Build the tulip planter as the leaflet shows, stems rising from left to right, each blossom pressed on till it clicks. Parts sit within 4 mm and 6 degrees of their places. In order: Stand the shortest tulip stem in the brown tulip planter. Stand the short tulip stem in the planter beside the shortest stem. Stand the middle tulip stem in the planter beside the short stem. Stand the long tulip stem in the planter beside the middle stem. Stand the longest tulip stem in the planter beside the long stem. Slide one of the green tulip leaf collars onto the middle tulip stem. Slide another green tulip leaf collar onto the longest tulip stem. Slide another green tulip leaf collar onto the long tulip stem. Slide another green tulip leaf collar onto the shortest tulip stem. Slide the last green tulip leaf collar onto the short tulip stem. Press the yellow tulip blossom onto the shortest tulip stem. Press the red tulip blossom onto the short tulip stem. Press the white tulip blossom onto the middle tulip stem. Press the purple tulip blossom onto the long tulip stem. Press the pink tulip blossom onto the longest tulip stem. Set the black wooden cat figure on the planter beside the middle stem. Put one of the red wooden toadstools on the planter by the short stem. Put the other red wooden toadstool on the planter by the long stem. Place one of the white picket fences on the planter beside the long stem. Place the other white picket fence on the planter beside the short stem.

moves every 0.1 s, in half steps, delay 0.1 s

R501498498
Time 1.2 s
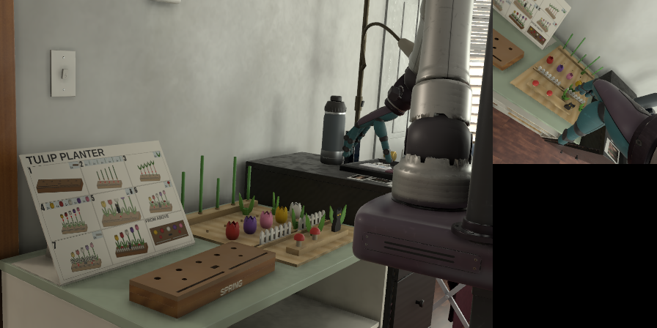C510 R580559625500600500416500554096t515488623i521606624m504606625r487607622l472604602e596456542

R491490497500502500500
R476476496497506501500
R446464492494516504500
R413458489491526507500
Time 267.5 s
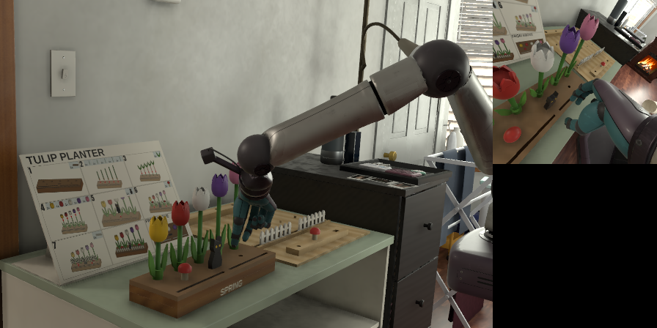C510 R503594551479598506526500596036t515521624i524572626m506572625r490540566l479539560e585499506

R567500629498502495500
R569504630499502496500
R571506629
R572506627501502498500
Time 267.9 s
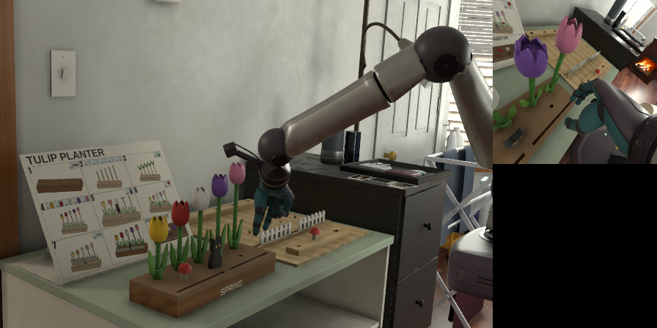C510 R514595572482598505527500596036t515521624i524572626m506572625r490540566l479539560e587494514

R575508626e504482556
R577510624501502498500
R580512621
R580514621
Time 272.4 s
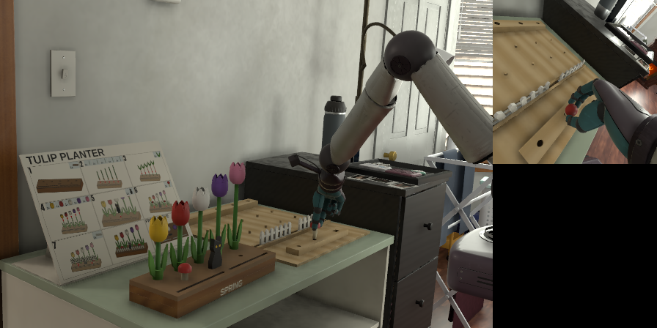C510 R551608631483598505528500596021t515527625i524563626m506563625r490540558l479540553e581496544

hold
R502498501r500501499l500501498
hold
R503496499
R493484491r500501499
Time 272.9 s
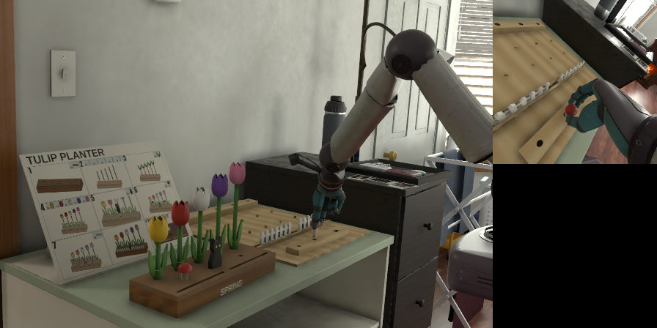C510 R551608631483598505528500596021t515527625i524563626m506563625r490542557l478542551e582496544

R480472478
R458462456e517480474
R438460434e516482461
R423462416500498500500
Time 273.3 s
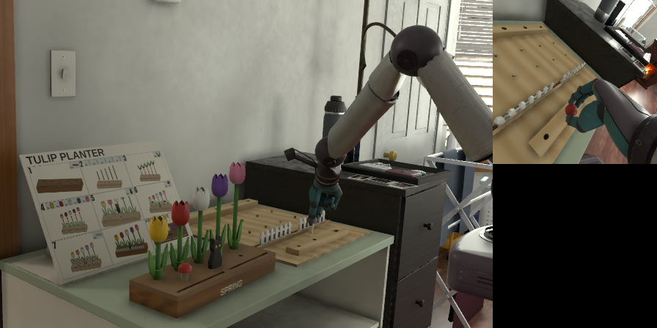C510 R545603625483598505528500596021t515527625i524563626m506563625r490543556l478542551e584493540

R419468406
R419476398
R420482396498498499500
R420488396498498499500
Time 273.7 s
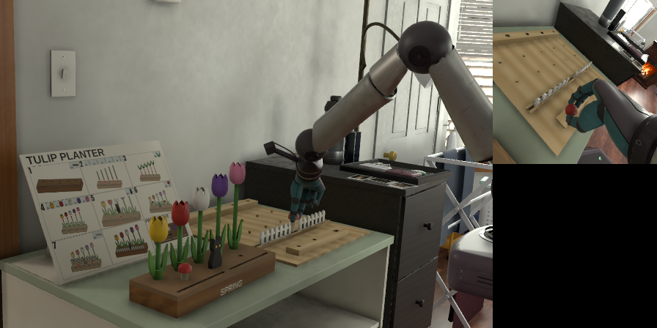C510 R531598608483598505527500596021t515527625i524563626m506563625r490543556l478542551e585492530

R419492398
R419496398500496500500
R417498399
R417500399
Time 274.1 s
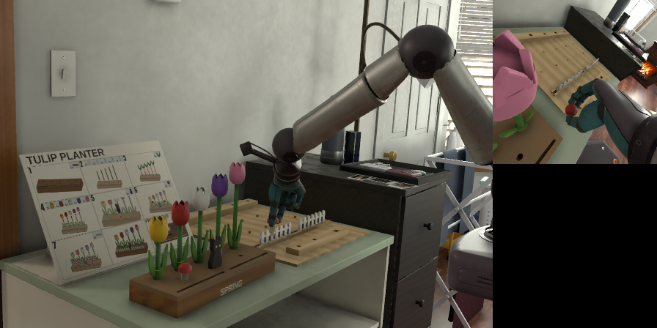C510 R517597591483599505525500597021t515527625i524563626m506563625r490543556l478542551e582496522

R417502403499498502500
R430508416m500495498
R445514432t502515496i498491497
R468518459t502517495m499494497
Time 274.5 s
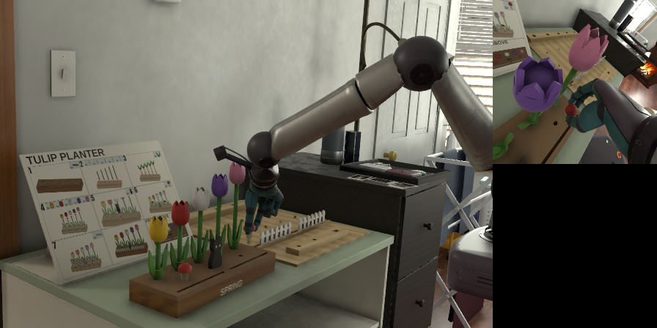C510 R503599575483598504525500597021t515527625i524563626m507563625r490543556l478542551e578501517

R486520480t502513496i498492497m499495498
R499518496t502513497
R502512501
Ri499492498
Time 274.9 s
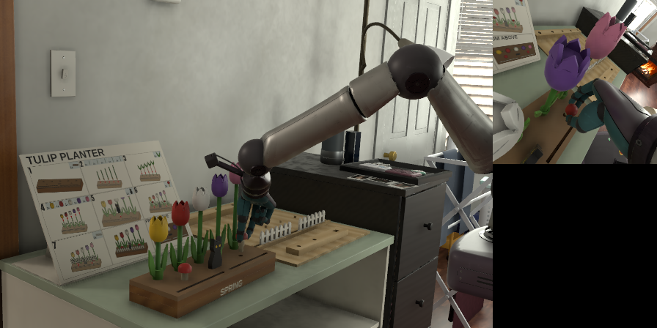C510 R502602574483598504525500597021t515527624i524563625m506562625r490543556l478542551e576504516

hold
hold
R502502501
R503508499
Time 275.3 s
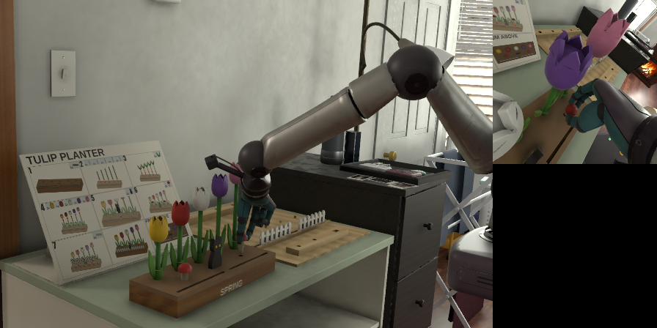C510 R502602574483598504525500597021t515527625i524563626m506562625r490543556l478542551e576504516

R503508499
R503506499
R502504501
R502504501
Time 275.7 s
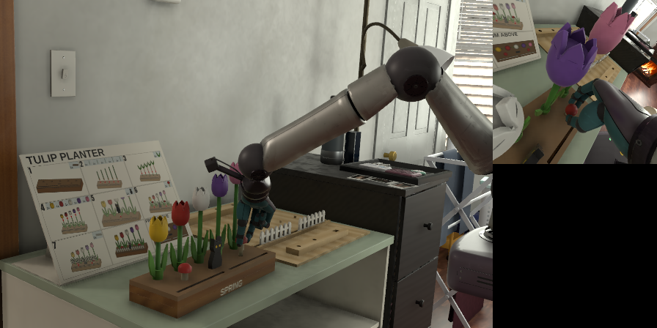C510 R502604573483598504525500597021t515527625i524563626m506562625r490543556l478542551e576505516

Rt500513497m500496499
hold
hold
hold
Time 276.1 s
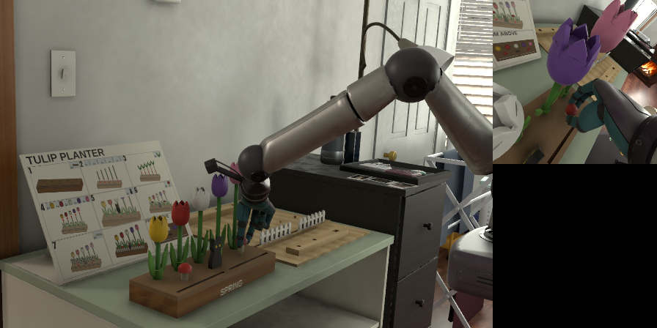C510 R502604573483598504525500597021t514527624i524563626m506563626r490543556l478542551e575505516

R504500501
R502502501
R502506501
R503508499
R503510499
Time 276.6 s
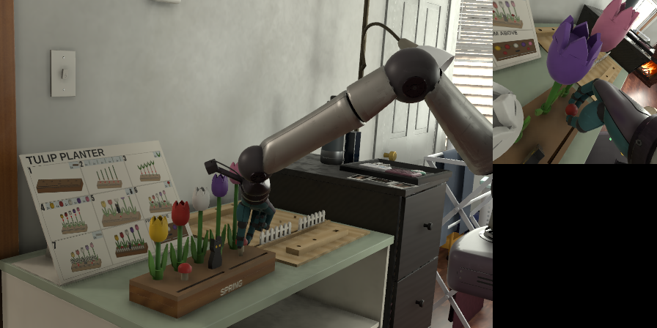C510 R502605573483598504525500597021t514527624i524563626m506563626r490543556l478542551e575506515

R503512499
R502512501
hold
R504504501
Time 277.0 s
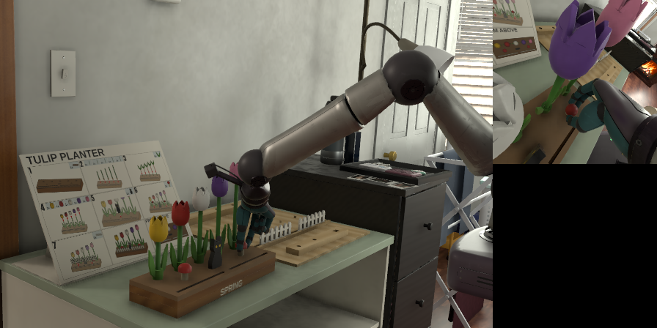C510 R502607573483598504525500597021t514527624i524563626m506563626r490543556l478542551e574507515

hold
hold
Rt502510497i499494498m500496498
Rt500503500i500498500m500499500
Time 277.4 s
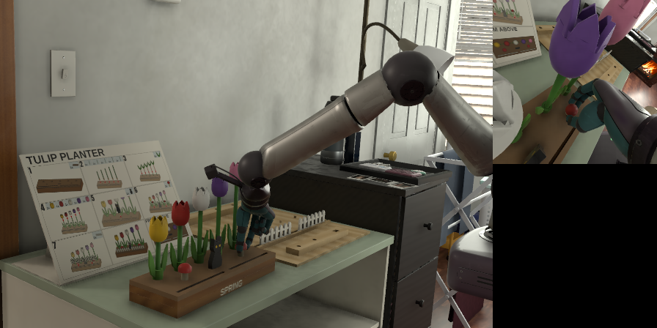C510 R502607573483598504525500597021t514527624i524563626m506563626r490543556l478542551e574507515

Rt500499500i500501500m500501500
Rt500497500i500504500m500504500
Rt500495500i500507500m500507500
Rt500494500i499508500m500508500r500498503l500499501
